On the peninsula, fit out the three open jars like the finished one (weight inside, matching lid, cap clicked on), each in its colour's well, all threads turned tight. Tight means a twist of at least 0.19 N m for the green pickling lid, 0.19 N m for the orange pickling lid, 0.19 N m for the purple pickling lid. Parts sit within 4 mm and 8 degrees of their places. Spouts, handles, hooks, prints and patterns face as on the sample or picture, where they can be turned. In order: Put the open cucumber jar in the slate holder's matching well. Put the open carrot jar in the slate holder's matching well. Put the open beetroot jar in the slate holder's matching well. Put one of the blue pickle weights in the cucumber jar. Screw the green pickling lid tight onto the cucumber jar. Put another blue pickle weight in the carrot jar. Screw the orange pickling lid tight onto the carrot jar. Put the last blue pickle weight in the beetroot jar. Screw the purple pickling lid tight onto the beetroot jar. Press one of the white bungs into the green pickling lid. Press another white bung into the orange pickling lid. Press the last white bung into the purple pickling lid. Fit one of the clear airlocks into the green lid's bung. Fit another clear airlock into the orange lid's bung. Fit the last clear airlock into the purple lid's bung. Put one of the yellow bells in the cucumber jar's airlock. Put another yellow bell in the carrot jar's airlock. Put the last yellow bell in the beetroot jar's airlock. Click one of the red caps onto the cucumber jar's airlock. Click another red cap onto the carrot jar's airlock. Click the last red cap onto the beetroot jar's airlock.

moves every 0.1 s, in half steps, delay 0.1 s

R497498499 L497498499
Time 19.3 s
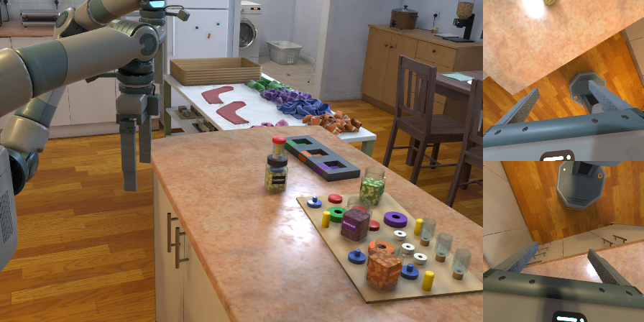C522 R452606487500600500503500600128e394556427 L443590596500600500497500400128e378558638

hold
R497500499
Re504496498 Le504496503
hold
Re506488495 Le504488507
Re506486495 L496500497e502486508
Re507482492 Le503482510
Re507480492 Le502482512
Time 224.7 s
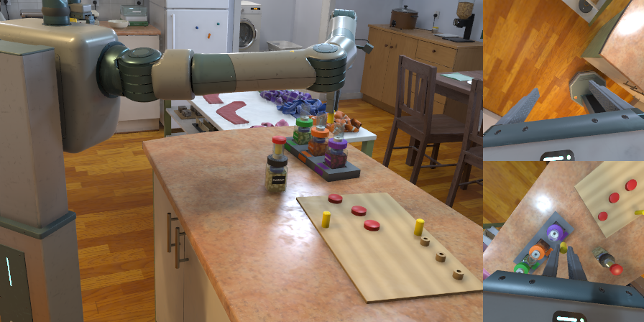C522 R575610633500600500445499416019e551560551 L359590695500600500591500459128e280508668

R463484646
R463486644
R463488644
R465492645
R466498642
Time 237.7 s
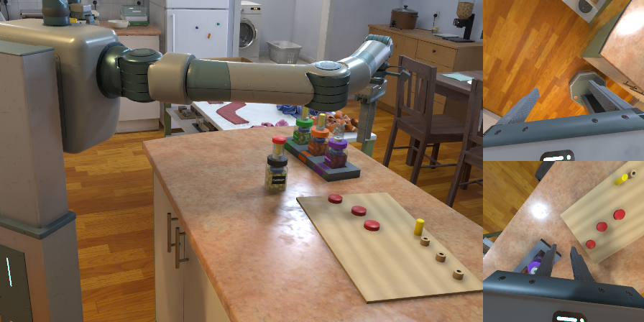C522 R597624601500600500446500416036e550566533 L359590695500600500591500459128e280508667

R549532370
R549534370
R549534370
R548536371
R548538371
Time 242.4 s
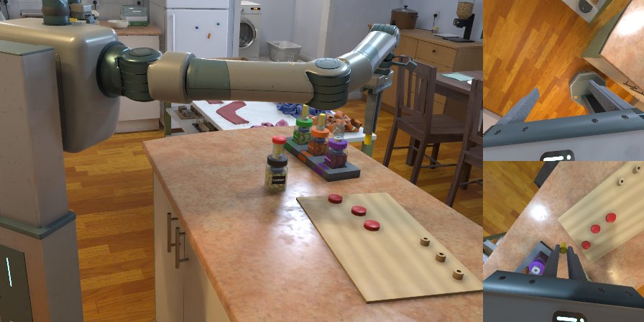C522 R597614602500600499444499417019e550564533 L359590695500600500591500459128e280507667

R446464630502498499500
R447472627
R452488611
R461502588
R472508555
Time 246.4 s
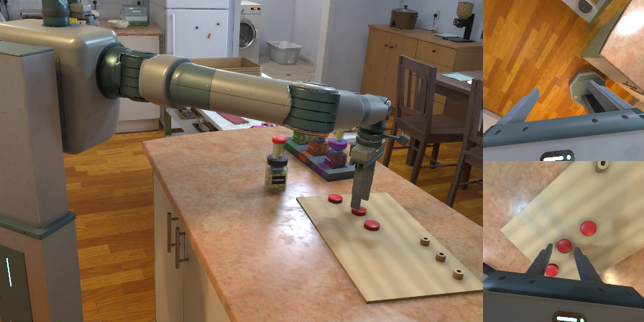C522 R589655562500600500444500417056e538569497 L359590695500600500591500459128e280508667

hold
hold
hold
R497510499
R498522501
R498528501
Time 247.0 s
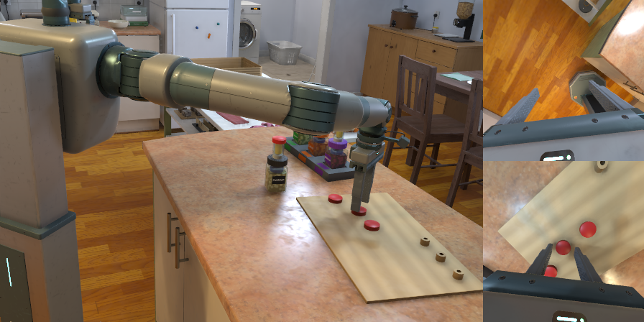C522 R589656562500600500444500417056e538569497 L359590695500600500591500459128e280507667

R498524501
hold
R497506499
hold
R497498499500500500460
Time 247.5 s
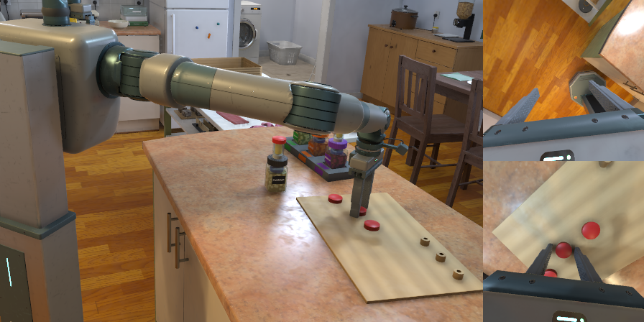C522 R589661562500600500444500417056e538569498 L359590695500600500591500459128e280507667

R497498499500500500460
R497498499500500500460
R497498499500500500490
R497492499500500500490
R497468506500500500490
R493440517
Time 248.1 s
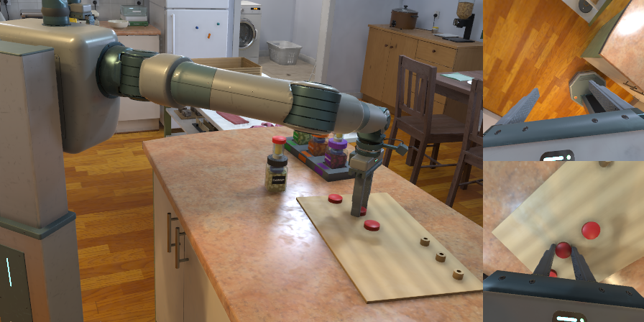C522 R589661562500600500444500417040e538569498 L359590695500600500591500459128e280507667

R487410541
R482394564
R477392589
R475400603
R473410616
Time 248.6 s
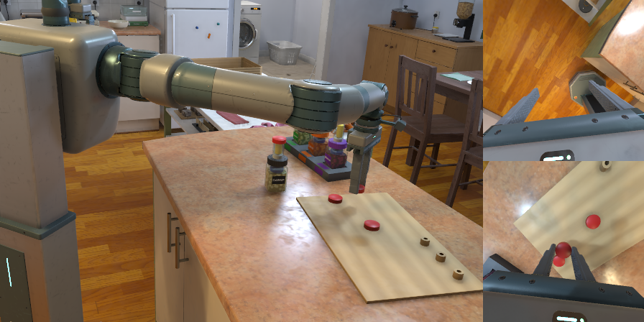C522 R587645571500600500444500417040e540569501 L359590695500600500591500459128e280507667

R471418621
R470424624
R469430627e534488608 Le499500503
R469434629500498500500
R468438632
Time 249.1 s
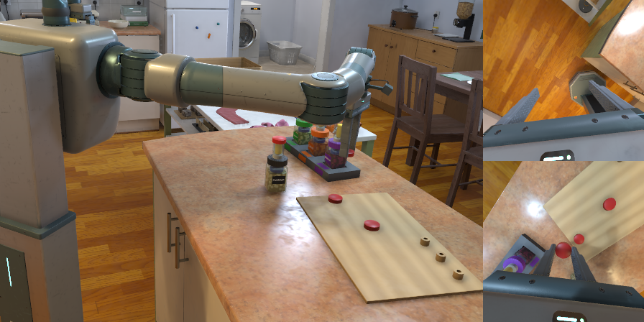C522 R582629596500600500444500417040e547569518 L359590695500600500591500459128e280507667

R467442635
R467446635
R466450638
R466454638
R464460638
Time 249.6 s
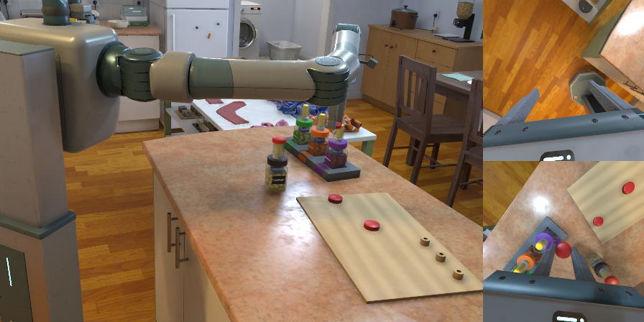C522 R577618623500600500445500417040e551565543 L359590695500600500591500459128e280507667

R465464640
R465468640502498499500
R466472642e470474645
R466478642
R466486642
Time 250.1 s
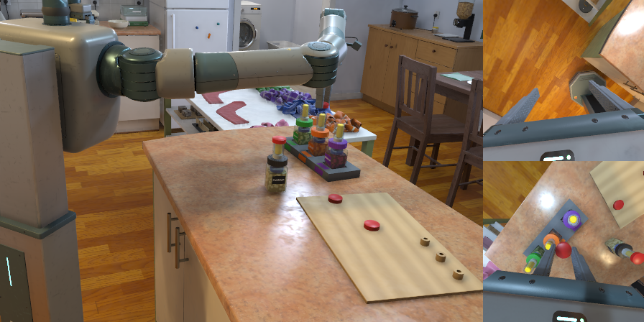C522 R570611652499600500446499416040e549561571 L359590695500600500591500459128e280507667

R465500640
R467516635501498497500
R472538610
R480552578
R490544541
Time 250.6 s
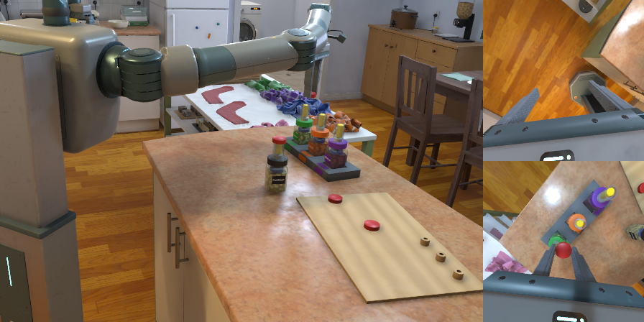C522 R564612680499600499446499416040e538559600 L359590695500600500591500459128e280507667

R498526517
hold
hold
hold
R497498499
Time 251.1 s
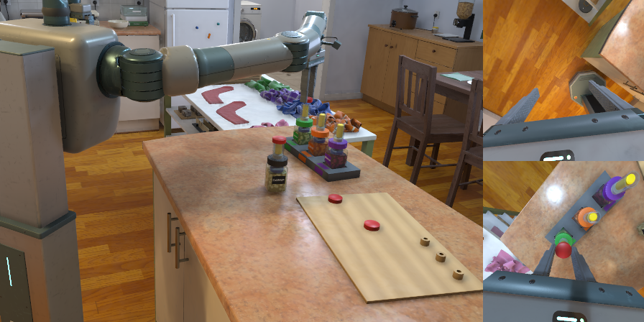C522 R563618686500600500446500416040e536561605 L359590695500600500591500459128e280507667

R497504499
R498516496
R498528496
R498534496
R498536496
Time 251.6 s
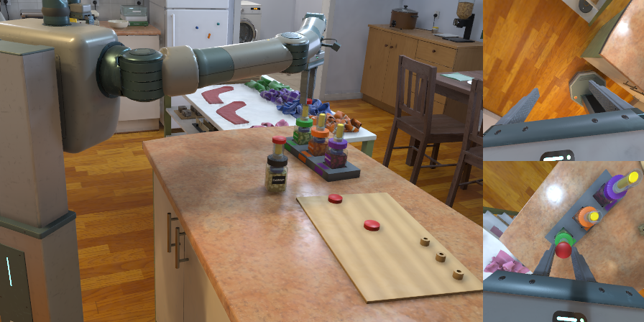C522 R563620686500600500446500416040e536562605 L359590695500600500591500459128e280507667

R498536496
R499536498
R501530497
R501520497
R501504497
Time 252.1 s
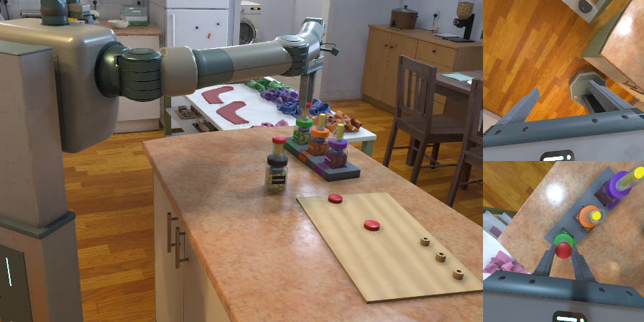C522 R563623686501600501446501416040e536564605 L358590695500600500591500459128e280507667

R501496497498500501513
hold
hold
R497488495
hold
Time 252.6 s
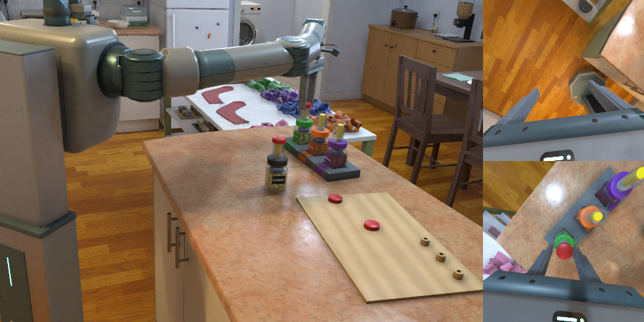C522 R563624686500600500447500416053e536564605 L359591696500600500591500459128e280508667

hold
hold
hold
hold
hold
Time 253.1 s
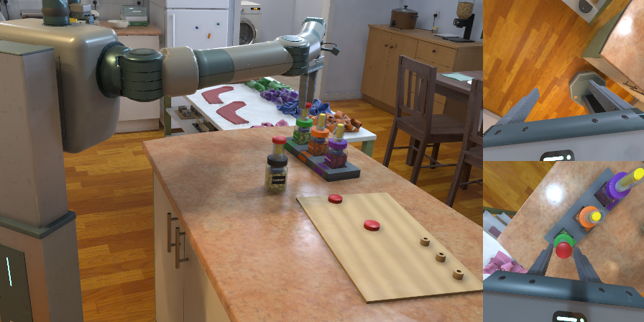C522 R563623686500600500447500415053e536564605 L359590695500600500591500459128e280507667

hold
hold
hold
R500470496
R500442491
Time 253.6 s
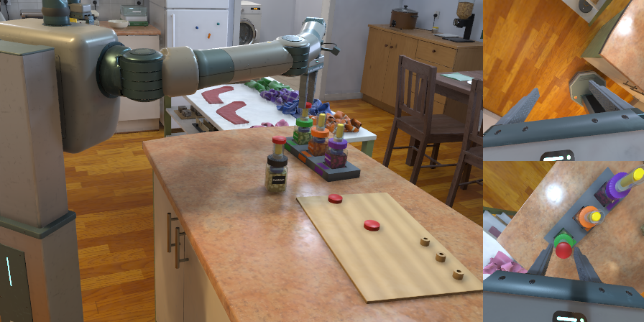C522 R563623686500600500447500415053e536564605 L359590695500600500591500459128e280507667

R503424458
R507430419
R513452383
R518476362500500500503
R519498355
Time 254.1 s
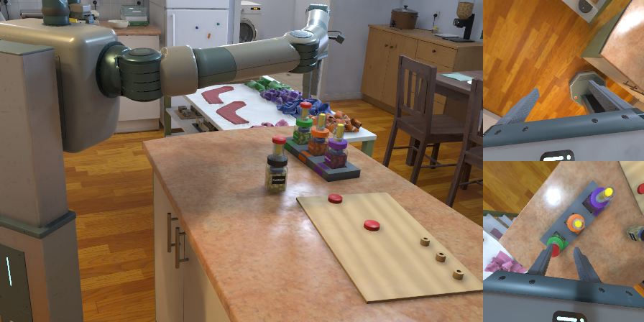C522 R564611673501600500447501415054e541559595 L359590695500600500591500459128e280507667

R518512353
R516520354
R514524355
R514530355499498503500
R515534357e511518366
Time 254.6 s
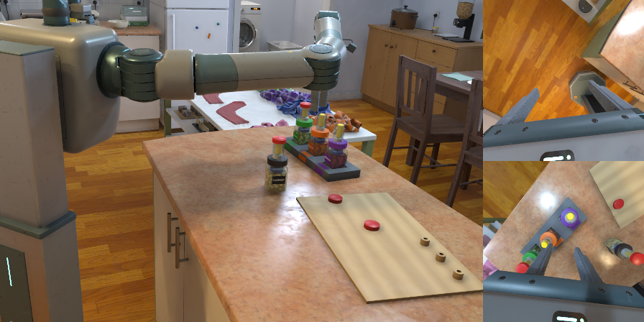C522 R568614644501600501447501415056e550563565 L359590695500600500591500459128e280508667

R516540358e504516369
R515542361
R513548362
R513552365
R513558366
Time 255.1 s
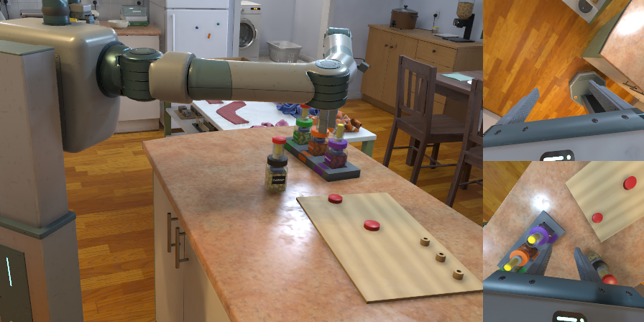C522 R571623616500600500447501415056e551566537 L359590695500600500591500459128e280507667

R514564371
R513572374498498501500
R512580381
R510590391
R509600405
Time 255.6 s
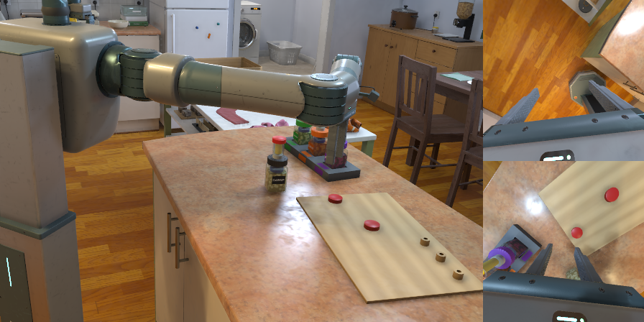C522 R574637591500600500448500415056e545569513 L359590695500600500591500459128e280507667

R506600429
R503590453
R500560475
hold
hold
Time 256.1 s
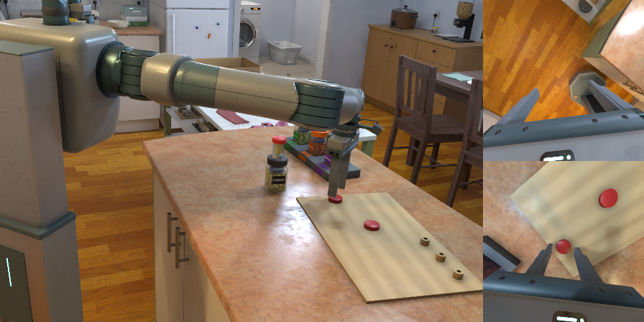C522 R576655579500600500448499414056e541569504 L359590695500600500591500459128e280507667

hold
R497498499
hold
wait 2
R496498502
hold
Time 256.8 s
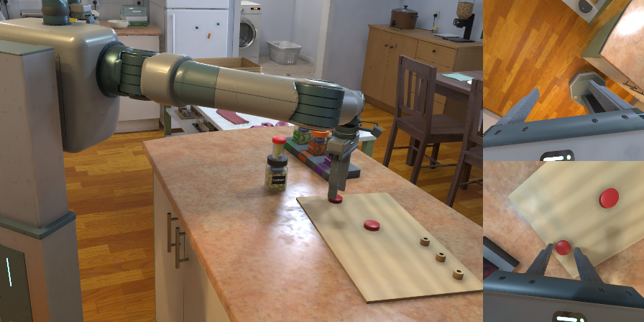C522 R576656579500600500448499414056e541569504 L359590695500600500591500459128e280507667

hold
hold
hold
R497510499
R496522500
R497528499
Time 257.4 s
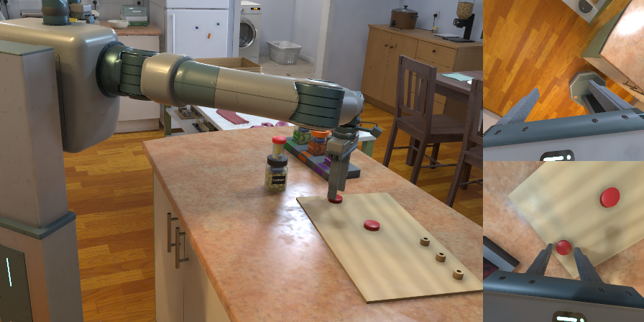C522 R576657579500600500448499414056e541569504 L359590695500600500591500459128e280507667

R497524499
hold
hold
R497500499
R497498499502500499460
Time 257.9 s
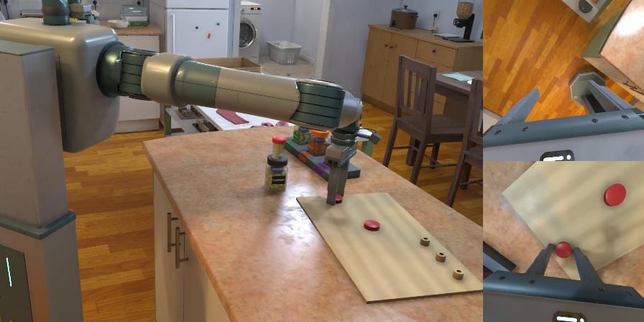C522 R575661579500600500448499414056e542570505 L359590695500600500591500459128e280507667

R497498499502500499460
R497498499500500500460
R497498499500500500490
R497494499500500500490
R498470501500500500490
R498440505
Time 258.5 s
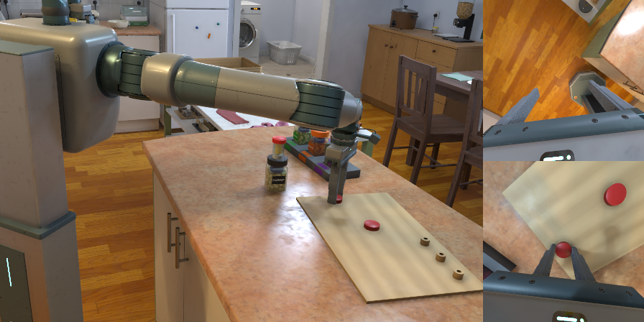C522 R575661579500600500448500414039e542570505 L359590695500600500591500459128e280507667

R497408520
R495386534
R496380556
R495382573
R496394590
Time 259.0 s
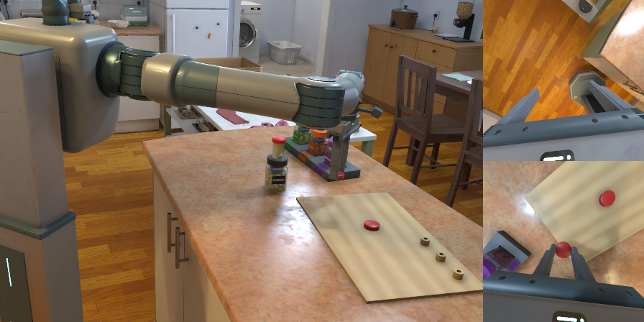C522 R575642585500600500448500415039e542569506 L359590695500600500591500459128e280507667

R495404602
R493414612e533490609 Le500500500
R492424619
R493432624
R493438628
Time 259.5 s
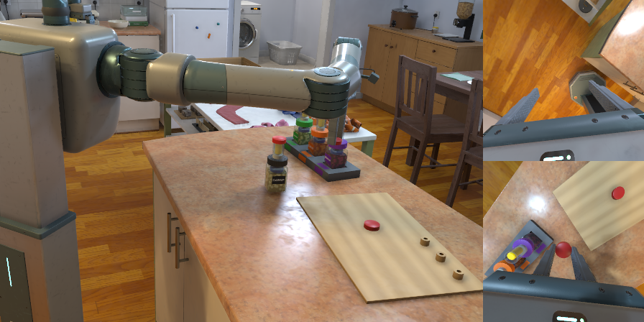C522 R575624607499600500448499414039e549568524 L359590695500600500591500459128e280507667

R493450633
R494456634
R493466637
R493474637
R491484638e483482644
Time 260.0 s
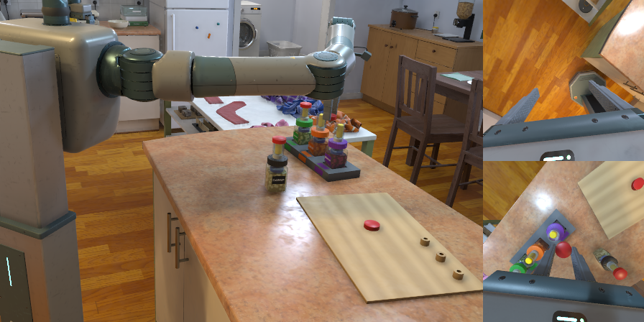C522 R575615634499600499448499414039e551565552 L359590695500600500591500459128e280507667

R492494635e475484637
R493512616
R495524589
R497524554501502497500
R499514523
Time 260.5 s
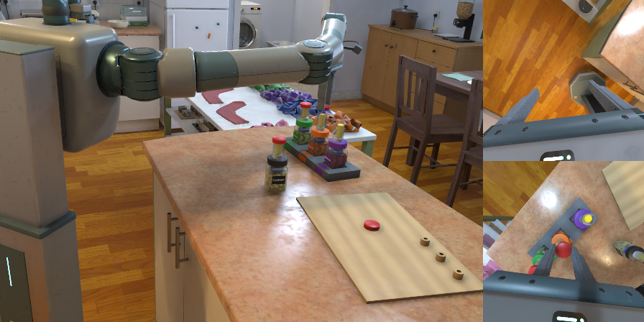C522 R574617659499600499448499415039e548562578 L359590695500600500591500459128e280507667

hold
R499500498502500499500
hold
hold
R497510499
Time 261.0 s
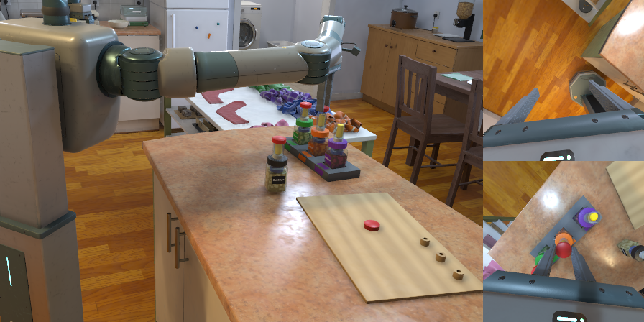C522 R574618660500600500448500415039e547563580 L359590695500600500591500459128e280507667

R496522497
R496532497
R498536496
R498534496
R499532498
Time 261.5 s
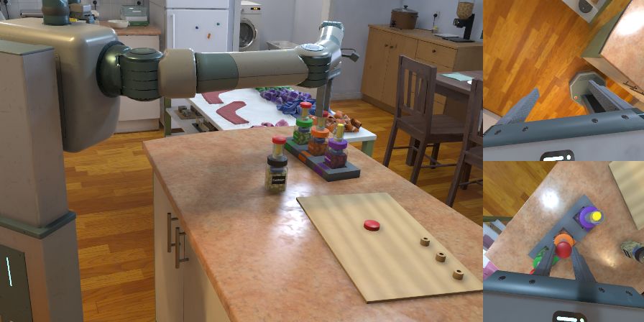C522 R574623660500600500448500415039e547565580 L359590695500600500591500459128e280507667

R499530498
R499528498
R499514498
R501502497499500503513
R501498497
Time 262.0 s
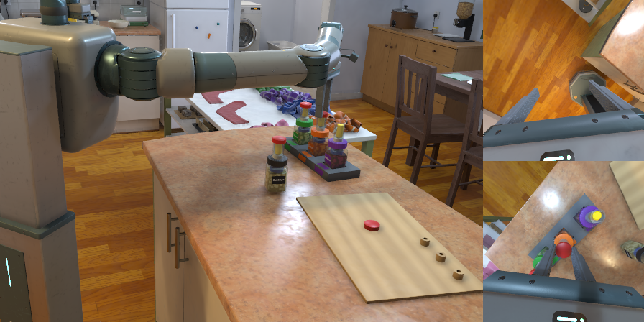C522 R573623660501600500448501415039e547566580 L358591695500600500591500459128e280507668

hold
R496488497500500500500
hold
hold
R497498499
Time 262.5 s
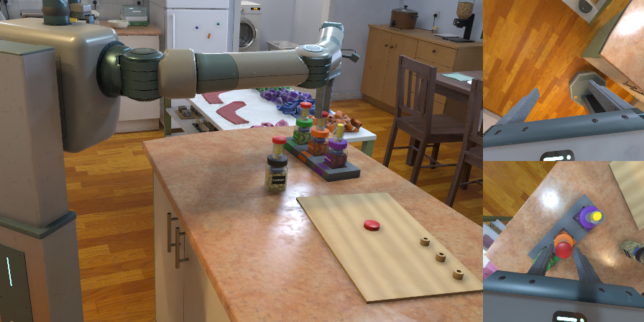C522 R573623660500600500448500415053e547565580 L359590695500600500591500459128e280507667

hold
hold
hold
hold
hold
hold
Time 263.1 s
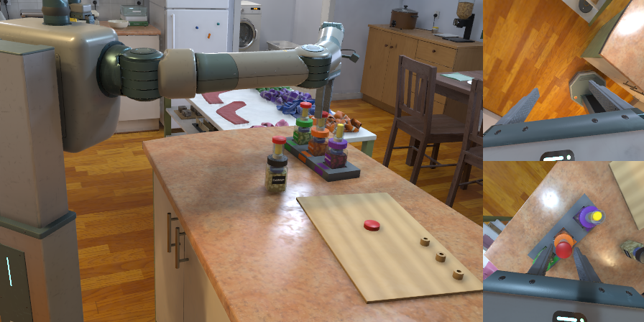C522 R574623660500600500448500415053e547565580 L359590695500600500591500459128e280507667

R498496496
hold
hold
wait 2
R499472498
R500446491
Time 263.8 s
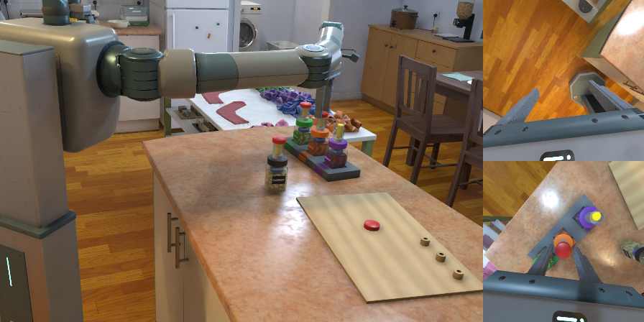C522 R574623660500600500448500415053e547565579 L359590695500600500591500459128e280507667

R505432461
R509438423
R517462390
R522486369500500500503
R523508364
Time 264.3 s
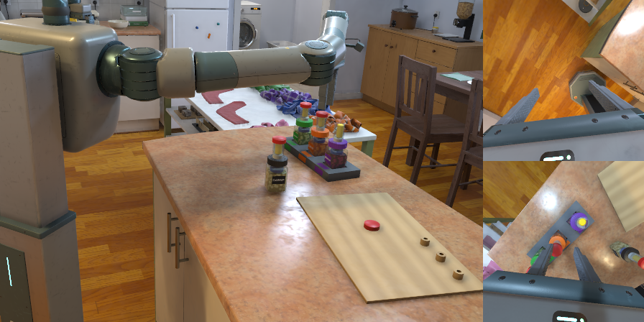C522 R575613651500600500448500415053e549562571 L359590695500600500591500459128e280507667

R522520362
R522526364498498501500
R522530364
R522532364
R522534364
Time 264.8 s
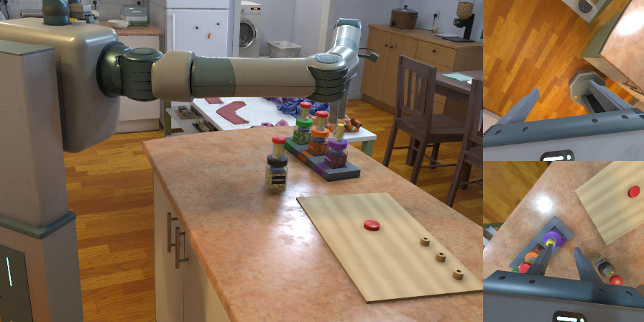C522 R580616624500600500448500414056e551565545 L359590695500600500591500459128e280507667

R520538365
R521540367
R519542368
R519544368500498500500
R520546370
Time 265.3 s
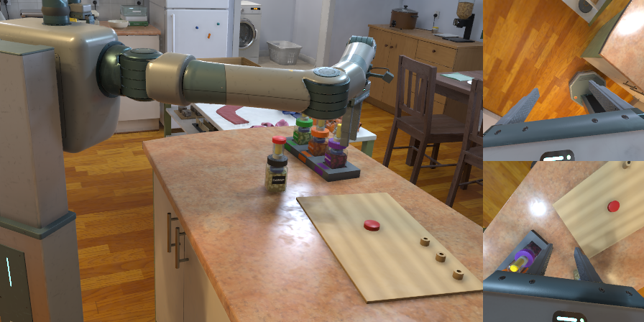C522 R584625597500600500448500414056e548568521 L359590695500600500591500459128e280507667

R520548370
R520550370e462506411 Le504500503
R519554373
R518558375
R518562375
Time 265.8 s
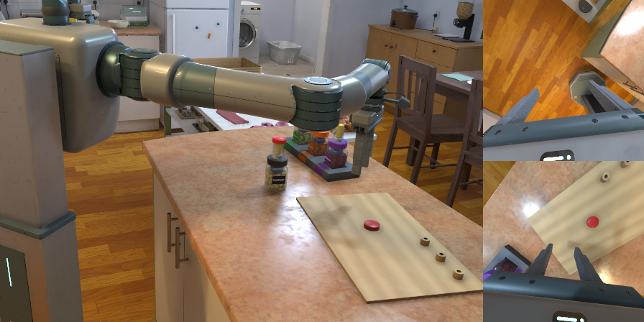C522 R589635570500600500449500414056e540569501 L359590695500600500591500459128e280507667

R518566380500498500500
R517572385
R514574407
R509568432e486504478
R505548461e495506491
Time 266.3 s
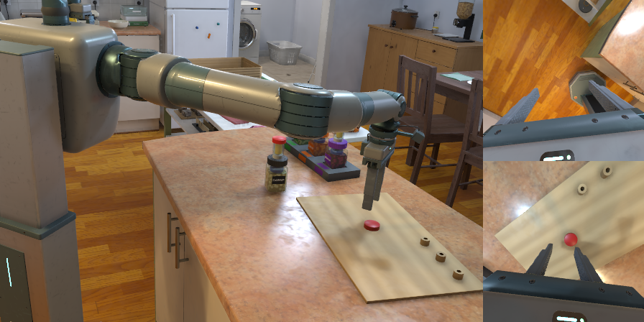C522 R592650547500600500450500413056e532568488 L359590695500600500591500459128e280507667

Re498504496
hold
hold
hold
hold
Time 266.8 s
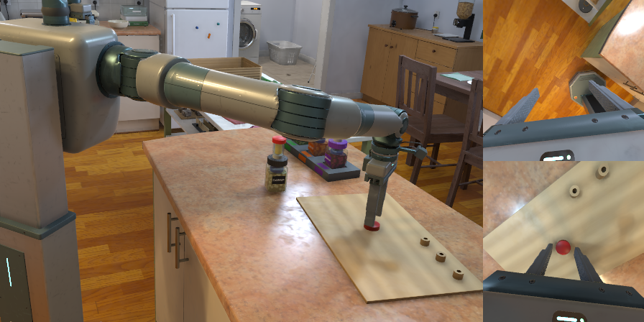C522 R593656542500600500450500413056e531569487 L359590695500600500591500459128e280507667

R497510499
R498522501
R498528501
R498526501
hold
hold
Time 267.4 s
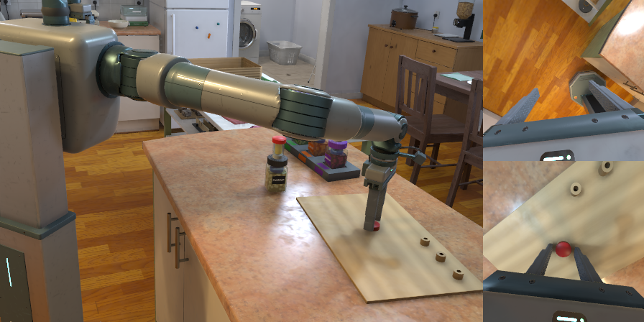C522 R593660543500600500450500413056e532569488 L359590695500600500591500459128e280507667

R497500499
R497498499500500500460
R497498499500500500460
R497498499500500500460
hold
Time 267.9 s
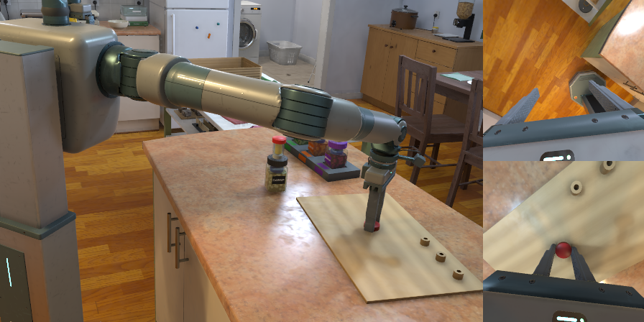C522 R593661542500600500450500413039e532569489 L359590695500600500591500459128e280507667

R498494501
R497474511
R494450528
R491428557
R488418585
R486418607
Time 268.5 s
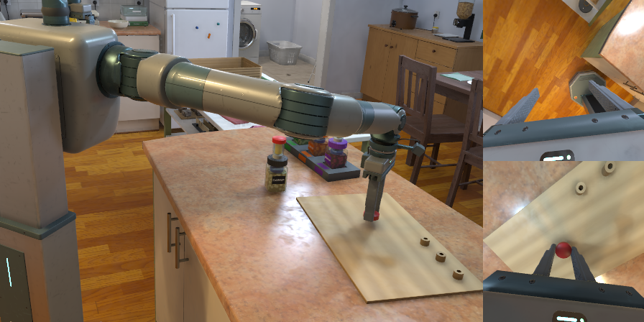C522 R593654548500600500450500413039e533569489 L359590695500600500591500459128e280507667

R484422617
R484426621
R484428621
R484432624500498500500
R482434625
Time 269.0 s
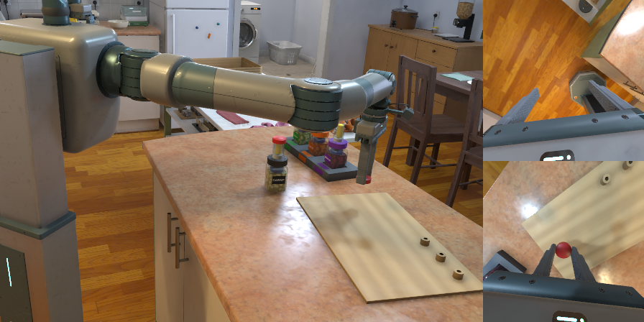C522 R591639572500600500450500413039e540569501 L359590695500600500591500459128e280507667

R483436626
R484438628
R484440628e532488612 Le501500502
R483442631
R483444631
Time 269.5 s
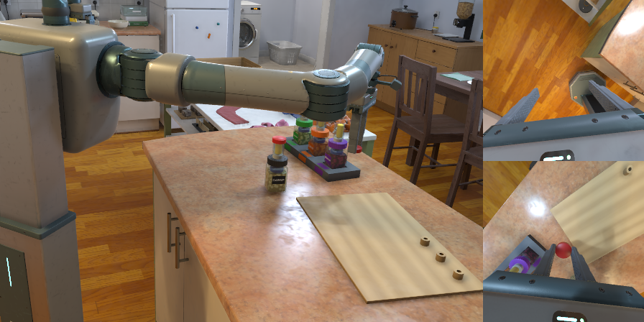C522 R588627598499600500451499413039e548569521 L359590695500600500591500459128e280507667

R483446631
R482452634
R483460631
R484478617501498497500
R486496593
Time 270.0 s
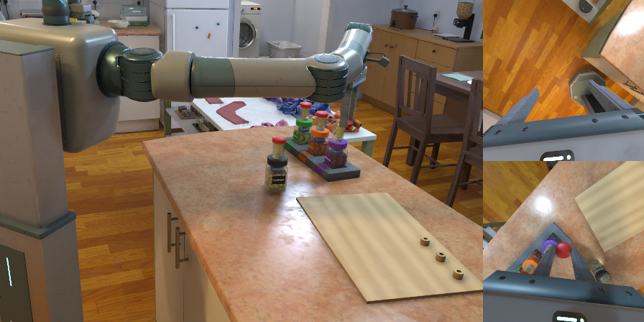C522 R586617625499600500451499413039e551565546 L359590695500600500591500459128e280507667

R490504559
R494504528502500499500
hold
R497498499
hold
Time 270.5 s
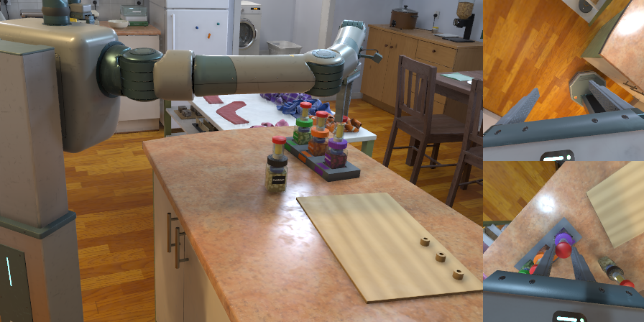C522 R584618635500600500451500413039e551564557 L359590695500600500591500459128e280507667

hold
hold
R497510499
R497522499
R497532499
